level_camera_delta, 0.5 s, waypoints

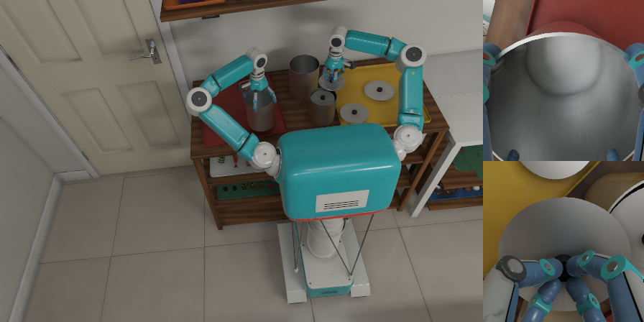R 296 1096 1244, -1 100 1, -100 -1 -5, 9, tips 0 -10 121, 12 0 121, 0 12 122, -12 0 122. L -38 1087 1138, 0 100 -1, -96 0 28, 124, tips 0 68 124, 69 0 124, 0 -69 123, -68 0 124. Base. Camera 1267, -9 80 59, 99 11 0

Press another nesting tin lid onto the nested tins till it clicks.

R454501422500499500491t500514491i478500485m500477484r523500484 L500499500500500500485t500460502i438507495m499558498r562507495 B500500500
